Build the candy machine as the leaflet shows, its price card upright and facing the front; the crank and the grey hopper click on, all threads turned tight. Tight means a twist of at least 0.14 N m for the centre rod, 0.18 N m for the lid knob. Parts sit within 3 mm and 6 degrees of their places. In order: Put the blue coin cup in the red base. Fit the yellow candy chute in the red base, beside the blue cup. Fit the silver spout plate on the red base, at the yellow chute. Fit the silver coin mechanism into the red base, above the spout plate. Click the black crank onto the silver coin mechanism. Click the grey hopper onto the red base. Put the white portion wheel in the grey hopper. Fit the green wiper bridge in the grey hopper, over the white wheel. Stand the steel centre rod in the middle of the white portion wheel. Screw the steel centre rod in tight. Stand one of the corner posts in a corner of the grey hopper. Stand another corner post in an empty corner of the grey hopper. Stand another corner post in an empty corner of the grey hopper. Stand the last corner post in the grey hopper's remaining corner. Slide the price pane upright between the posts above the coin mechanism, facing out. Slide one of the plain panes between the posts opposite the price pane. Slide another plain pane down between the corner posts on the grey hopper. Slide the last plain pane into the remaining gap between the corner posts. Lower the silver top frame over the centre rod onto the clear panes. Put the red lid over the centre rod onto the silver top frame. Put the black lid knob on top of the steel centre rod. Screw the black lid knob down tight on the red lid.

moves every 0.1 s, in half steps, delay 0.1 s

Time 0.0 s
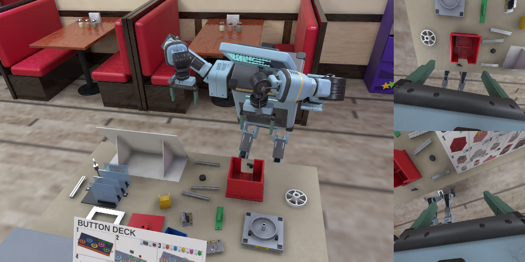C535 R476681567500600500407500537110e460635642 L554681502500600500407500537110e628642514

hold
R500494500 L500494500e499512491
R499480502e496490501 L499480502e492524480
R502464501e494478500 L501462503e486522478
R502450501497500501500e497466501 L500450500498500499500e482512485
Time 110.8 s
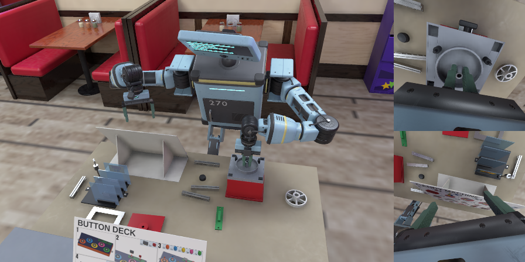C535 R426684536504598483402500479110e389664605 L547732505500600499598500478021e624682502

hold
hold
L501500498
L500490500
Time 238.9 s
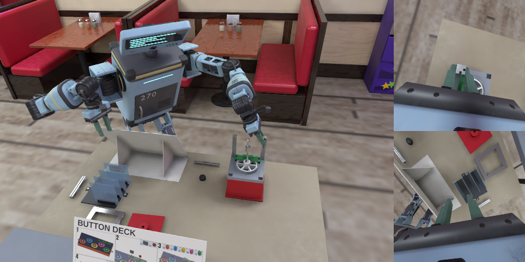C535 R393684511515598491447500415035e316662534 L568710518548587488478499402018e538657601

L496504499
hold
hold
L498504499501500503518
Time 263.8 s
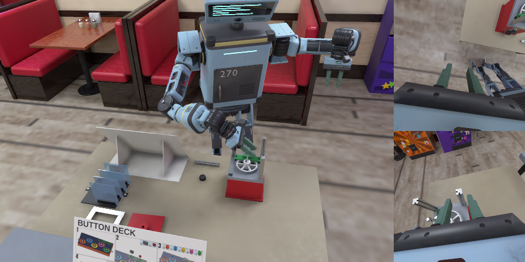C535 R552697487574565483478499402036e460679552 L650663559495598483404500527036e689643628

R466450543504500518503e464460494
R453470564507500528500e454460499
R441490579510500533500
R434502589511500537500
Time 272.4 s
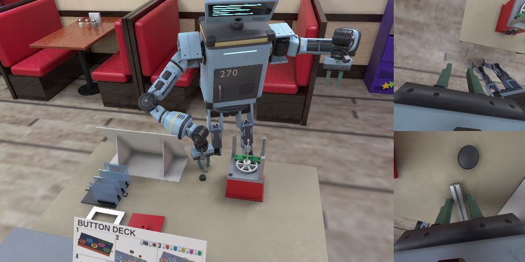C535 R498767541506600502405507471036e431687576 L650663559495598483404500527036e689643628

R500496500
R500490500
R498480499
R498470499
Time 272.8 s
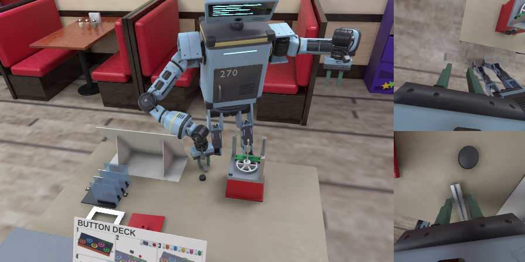C535 R498765541507600502405507471036e430687576 L650663559495598483404500527036e689643628

R496462499
R498460499
R498466499
R498478499
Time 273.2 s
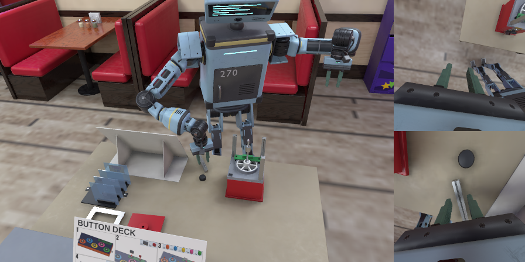C535 R498757541507600502405507471036e428684576 L650663559495598483404500527036e689643628

R500488500
hold
hold
hold
R500486500 L494508494497508497500
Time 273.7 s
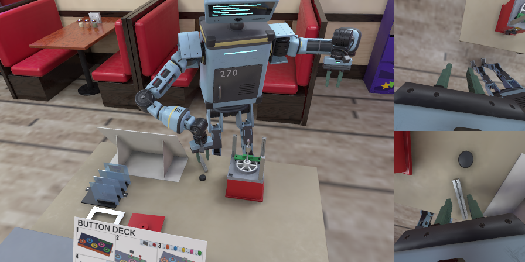C535 R497755541507600502405507471036e427683576 L650663559495598483404500527036e689643628

R500470500 L487516487496518494503
R499448497 L475530479491530490500
R498430499 L466542469488542485500
R500410500 L459554461486554480500
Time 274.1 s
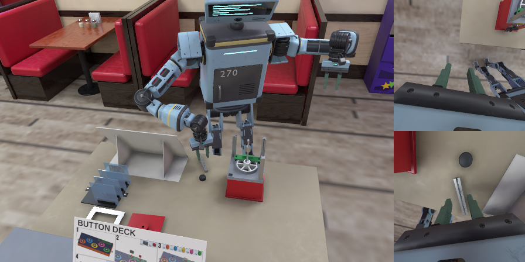C535 R497749541507600502405507471036e426680575 L647666557497598479408505539039e688644626

R498398499e486458485 L452560454483562475500
R491394497500498500500e483452488 L451562452482564473500
R481398494498494499500 L448564453482564471500
R468402489494490500500 L448562453483564469500
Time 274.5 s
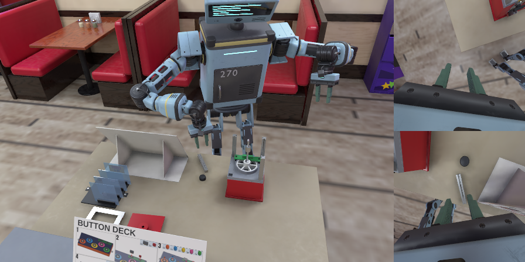C535 R496725540507600501405507470036e422669573 L636680546503594467441528575039e685652616

R454410486492486499500 L448564455486562466503
R443414483492484499500 L449562464487560464500
R436416478490482499500 L446562471488560462500e477526463
R432418477488480498500 L445562488488558460500
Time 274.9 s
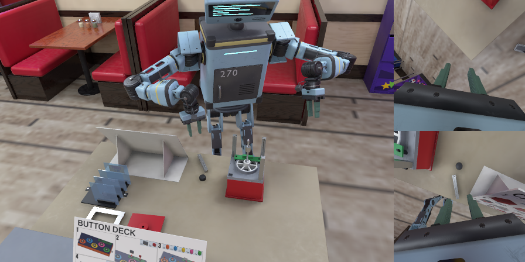C535 R487708538508600497408506461036e416661577 L626692538508590456483544588042e681658609

R432420477487480500500 L442560502489558458500
R439428479489484501500 L442562516491556457500
R447438482491486501500 L441560524492554455500
R462456487494490500500 L440560526493554453500
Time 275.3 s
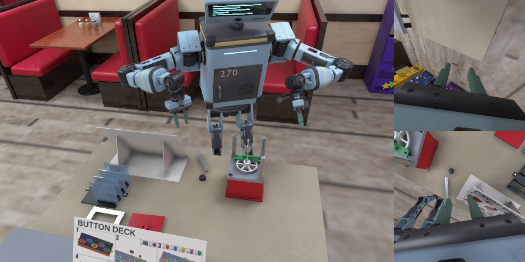C535 R473691533509599489414502449036e408651586 L614706538514582445535548580042e675664602

R475472492496494501500 L438560526493552451500
R489488496 L440560526494550449500
L442558527495548447500e442532448
R500500500500500500500 L447552524495542452500e440526452
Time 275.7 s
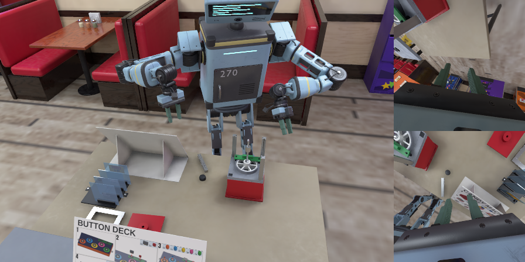C535 R467684531510599486417500444036e406648590 L601719543519573435578530556042e666672594

L454544518497534459500
L468532514500524470500
L480522510500514481500
L490510505499508491500
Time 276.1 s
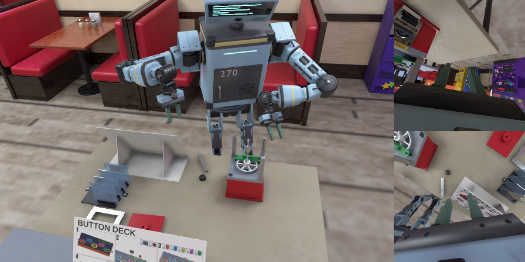C535 R467684531510599486417500444036e406648590 L591728548522565428595504532042e654677585

hold
hold
hold
B500499500
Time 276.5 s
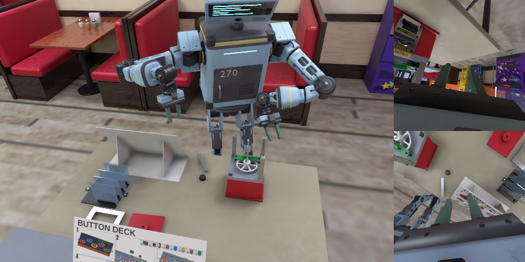C535 R467684531510599486417500444036e406648590 L590730548522564426596500529042e652678584

B498496500
B497492500
B495488500
B493484500
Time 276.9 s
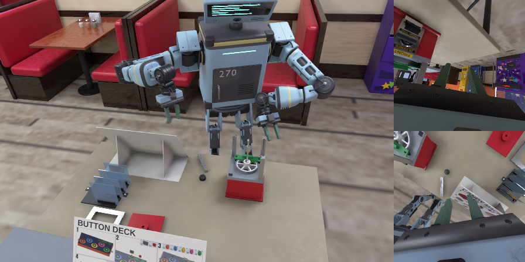C535 R465684531509599486417500444036e404648590 L587730549522564427596500529042e651678585

B492481500
B491477500
B489474500
B488471500
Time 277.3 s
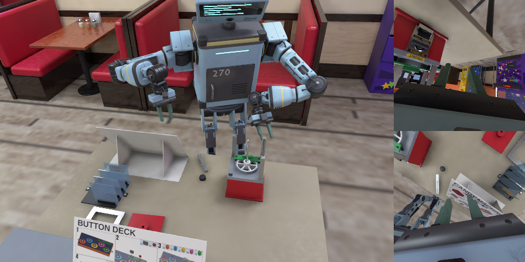C535 R456684534509599486417500444036e396648592 L578730551522564427596500529042e642678587

B487469499
R500500500 B486466499
B485464500
B484463500
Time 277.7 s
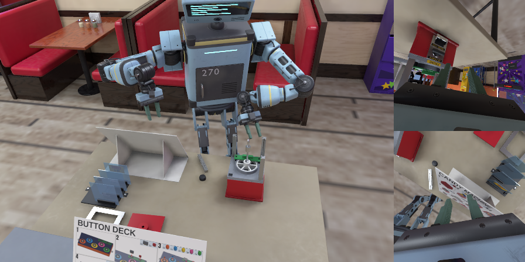C535 R441684537509599486417500444036e382648596 L563730554522564427596500529042e628678590

B484463500
B484462500
B484461500
B484461499
